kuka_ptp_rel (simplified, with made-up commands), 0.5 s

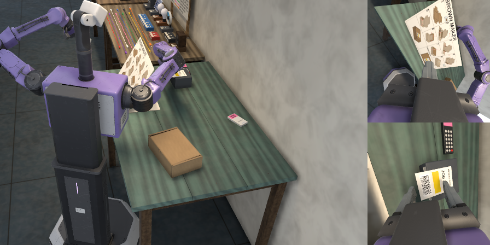R joints 108 23 51 61 -68 -70 28, 722 -266 99, 41 -25 -88, 41 -81 42, 71. L joints 130 67 79 115 -37 -76 66, 478 155 349, 36 -59 -72, -19 -80 56, 0. Torso joints 686. Base. Camera -1329 -602 1229, 80 9 -59, 16 -98 7

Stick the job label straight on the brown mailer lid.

R: PTP_REL {A1 -0.69, A2 -0.50, A3 0.27, A4 -3.32, A5 1.42, A6 -0.07, A7 -2.94}
